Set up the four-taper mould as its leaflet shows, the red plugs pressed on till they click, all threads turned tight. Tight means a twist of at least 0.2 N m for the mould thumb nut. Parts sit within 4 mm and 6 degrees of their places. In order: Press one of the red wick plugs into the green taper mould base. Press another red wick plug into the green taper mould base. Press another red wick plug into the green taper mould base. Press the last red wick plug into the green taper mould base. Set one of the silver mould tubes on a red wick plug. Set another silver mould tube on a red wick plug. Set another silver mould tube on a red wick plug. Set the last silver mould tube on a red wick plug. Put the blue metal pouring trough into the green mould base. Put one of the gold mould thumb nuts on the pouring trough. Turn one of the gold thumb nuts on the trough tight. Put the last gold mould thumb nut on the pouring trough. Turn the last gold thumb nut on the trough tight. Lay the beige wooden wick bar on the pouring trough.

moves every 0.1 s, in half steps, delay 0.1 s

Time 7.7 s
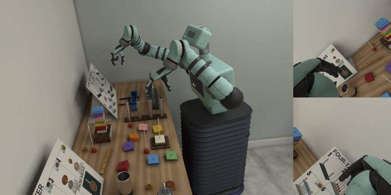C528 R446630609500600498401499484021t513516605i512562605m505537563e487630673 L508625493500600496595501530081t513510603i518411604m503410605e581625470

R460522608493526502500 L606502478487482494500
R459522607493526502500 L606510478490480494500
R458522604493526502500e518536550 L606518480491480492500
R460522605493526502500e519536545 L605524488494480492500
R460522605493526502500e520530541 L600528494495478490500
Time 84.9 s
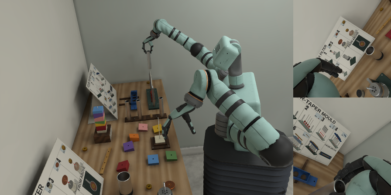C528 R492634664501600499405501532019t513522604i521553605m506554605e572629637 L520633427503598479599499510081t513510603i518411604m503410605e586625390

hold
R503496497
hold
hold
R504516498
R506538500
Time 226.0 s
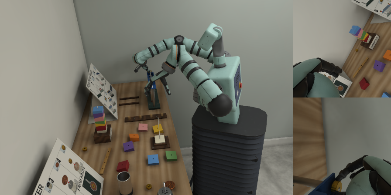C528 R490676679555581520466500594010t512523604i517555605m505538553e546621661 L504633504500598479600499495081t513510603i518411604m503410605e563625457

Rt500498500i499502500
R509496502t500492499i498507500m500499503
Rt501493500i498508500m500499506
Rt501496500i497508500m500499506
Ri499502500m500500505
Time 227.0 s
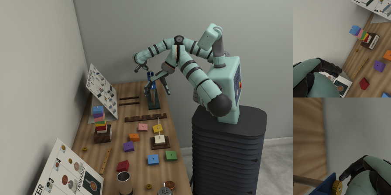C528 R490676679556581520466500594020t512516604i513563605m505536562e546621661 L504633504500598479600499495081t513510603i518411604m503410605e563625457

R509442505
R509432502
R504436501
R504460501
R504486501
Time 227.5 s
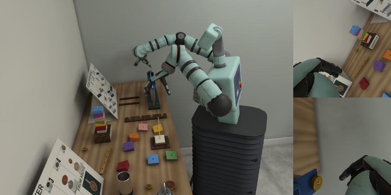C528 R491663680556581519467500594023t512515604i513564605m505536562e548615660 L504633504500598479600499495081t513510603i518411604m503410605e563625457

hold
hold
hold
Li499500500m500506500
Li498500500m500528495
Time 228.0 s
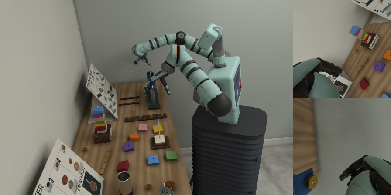C528 R491662680556581519467500594023t512515604i513564605m505536562e548614660 L504633504500598479600499495081t513510603i518411604m503411605e563625457

Li496500500m501547477
Li496500500m501543464
Lm503523467
hold
Lm500502493
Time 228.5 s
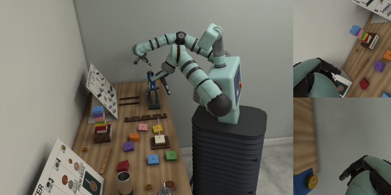C528 R491662680556581519467500594023t512515604i513564605m505536562e548614660 L504633504500598479600499495061t513510603i513412604m505462569e563625457

Lm500501495
R503492500 L499498502t500498501i500503501
R502468501 L478510505t500492501i500509501
R503442503 L452526507503502500500t500488501i500512501
R509422505497500500500 L427540508506502500500t500488501i500510500
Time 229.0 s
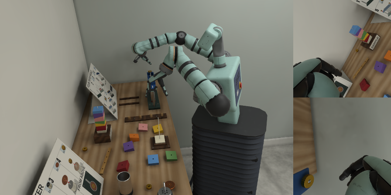C528 R491657680556581519467500594023t512515604i513564605m505536562e549613659 L500635505500598479600499494053t513507604i513419606m505464563e561625457

R518414510494498500500 L407550510507502501500
R545424531486496504500 L400554512506504502500t500495499i500506499e441506507
R575442551477492509500 L397556512506504502500t500497498i500509499e438504510
R596460566470490511500 L399554513506504502500t500493499i500504500e440500515
R606472573467490511500 L400554515505504504500t500491500i500504500
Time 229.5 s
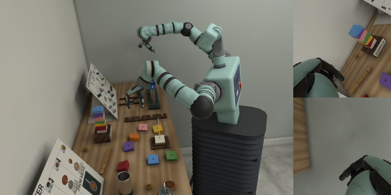C528 R502639687551585511462511592023t512515604i513564605m505536562e561602667 L473650507501599485600498492034t513494605i513433605m505464562e547627459

R607474568470488514500 L397556512506502502500t500491500i500511499m500500499
R608470558473486516500 L394556510506502502500t499500500i500502500m500499500
R611462545479486519500 L396558508507504504500t500499500i500502500
R616456536485484521500 L396558508507504504500i500496500m500500501
R619454531486482522500 L396556508507502504500
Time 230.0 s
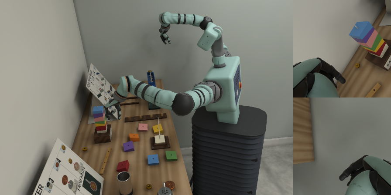C528 R531631703536593495447525581023t512515604i513564605m505536562e596600691 L444666510501600491599498489025t513487605i513437605m505463562e528627465

R619456531488482524500 L397556509505502504500t500499500
R621462528490484523500 L396556511505502504500
R622472523495484525500 L396558511506502502500e426528565
R623490513499486526500 L402560510506502502500e429536571
R626504503503488527500e599600498 L408562508506502505500
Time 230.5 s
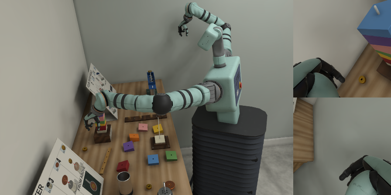C528 R562622710513599493429514569023t512515604i513564605m505536562e631616700 L415683513502600497599498486024t513486605i513435605m505463563e507633480

R628510499506490526500e601600481 L427574506
R625512499508490525500e597592464 L448580503502502504500
R605510498506492521500e575576462 L473578501
R578508498505494515500e555552463 L491566498
R543504500503498508500e529528478 L500538497
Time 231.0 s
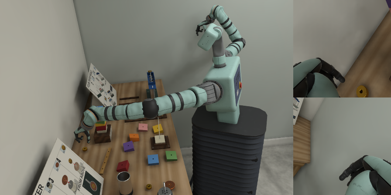C528 R592625711489599499422492563023t512515604i513564605m505536562e657642695 L400703514501600500599499484024t513486605i513435605m505463563e494647496

hold
R503498500498500499500
hold
hold
L503496500
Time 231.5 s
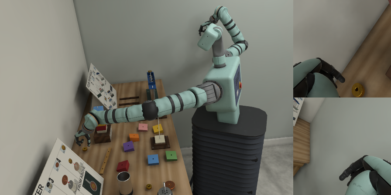C528 R596626711487599500422490562023t512515604i513564605m505536562e661646692 L400707514500600500599500485024t513486605i513435605m505463563e494650496

R503496497
L500506503
L496522507502498501500
L495532509
L499534504
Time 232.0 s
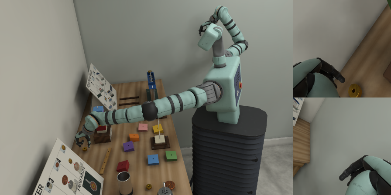C528 R596626711487599499422490562023t512515604i513564605m505536562e660645692 L399710515500600500599500485024t513486605i513435605m505463563e493651498

L502524501
L503508500
hold
hold
hold
Lt500494500i500504500
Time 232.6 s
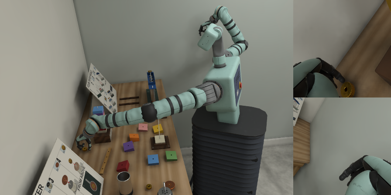C528 R596626711487599499422490562023t512515604i513564605m505536562e660645692 L399715516500600500599500485024t513486605i513435605m505463563e493655499

hold
Li500504500
Lt500495500i500504501
Lt500495500i500504500
Lt500495500i500505500
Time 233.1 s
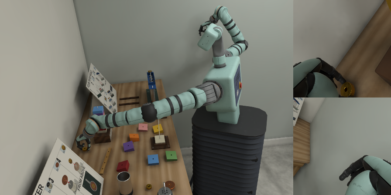C528 R596626711487599499422490562023t512515604i513564605m505536562e660645692 L399715516500600500599500485015t513479605i513440606m505464563e493655499

Lt500495500i500506500
Lt500498499i500502499
Lt500493498i500507498m500500498
Lt501488496i501511496m500500497
Lt501486496i502513497
Li502513496m500500497
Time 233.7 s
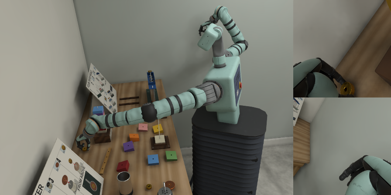C528 R596626711487599499422490562023t512515604i513564605m505536562e660645692 L399715516500600500599500486011t513476604i513443605m505463561e493655499

Lm500500497
hold
Lm500500497
hold
L503492500
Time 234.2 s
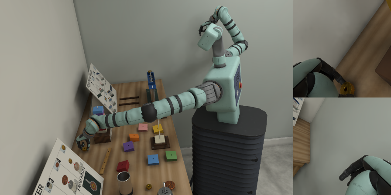C528 R596626711487599499422490562023t512515604i513564605m505536562e660645692 L399715516500600500599500486010t513476604i513444605m505463556e493655499

L503470500m500500498
L501442498
L503422500
L503410500m500499498
L503406500
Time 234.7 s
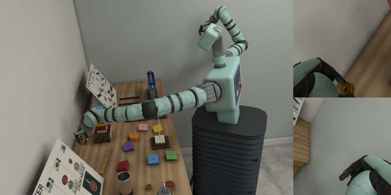C528 R596626711487599499422490562023t512515604i513564605m505536562e660645692 L399702516499600500599501485010t513476604i513444605m505463554e493649497

L503406500
L501406498
L503406500e497460516
L509406505e498456514
L514406512
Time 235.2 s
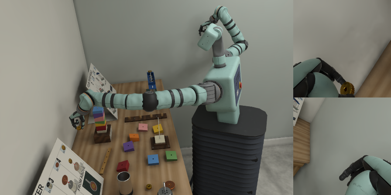C528 R595626711487599500422490562023t512515604i513564605m505536562e660645692 L399677516500600500599500485011t513476604i513444605m505462553e494639498

L529412525500498500500
L544418541500496500500
L561438558500494500500
L575462572501492498500
L584482580501492498500
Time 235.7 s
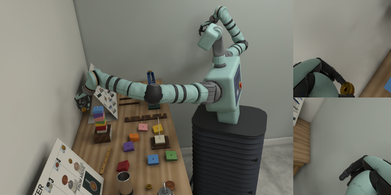C528 R596626711487599499422490562023t512515604i513564605m505536562e661645692 L410657527499600500599501489011t513476604i513444605m505462553e499628494

L587494585500492497500
L589498587500492497500e510474501
L590498585501492498500
L590498585501492498500
L589500587500492497500
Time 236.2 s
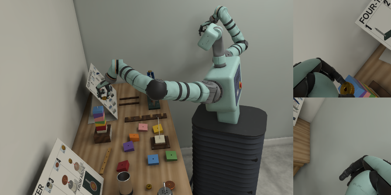C528 R596626711487599499422490562023t512515604i513564605m505536562e660645692 L433655550499600500600501497011t513476604i513444605m505462553e504621491

L589500587500492497500
L589500587501492498500
L589498587501492498500
L592498587500492497500
L590498585500492497500
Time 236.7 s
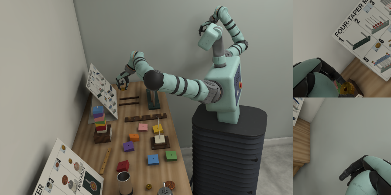C528 R596626711487599499422490562023t512515604i513564605m505536562e660645692 L457655575499600500600501506011t513476604i513444605m505462553e501614501

L589498584501492498500
L589498584501490498500
L589498584500490497500
L586500581500492497500
L583504579501492498500
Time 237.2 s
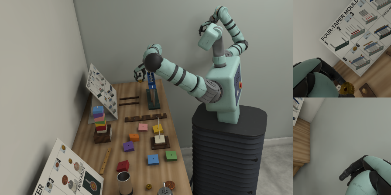C528 R596626711487599499422490562023t512515604i513564605m505536562e661645692 L481656599500600499599500514011t513476604i513444605m505462553e502603525

L578520572501494498500
L567536560500494500500
L538550533
L512554508
L501536496
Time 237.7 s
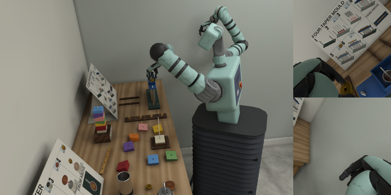C528 R596626711487599499422490562023t512515604i513564605m505536562e660645692 L497665615500600499598501520011t513476604i513444605m505462553e509598548

L500510494503500500500
hold
hold
hold
hold
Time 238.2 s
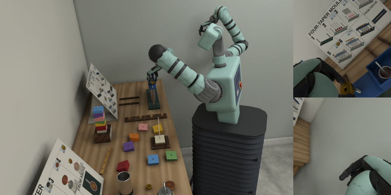C528 R596626711487599499422490562023t512515604i513564605m505536562e661645692 L497669615500600500598500520011t513476604i513444605m505462553e507600549

L498496496
L498496496
hold
Lt500486496
hold
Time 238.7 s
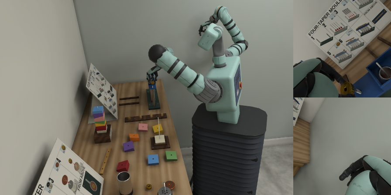C528 R596626711487599499422490562023t512515604i513564605m505536562e660645692 L496669615500600500598500520011t513476604i513444605m505462553e507600549

hold
L500500497
L499502502
L497504503501500498500
L499506504
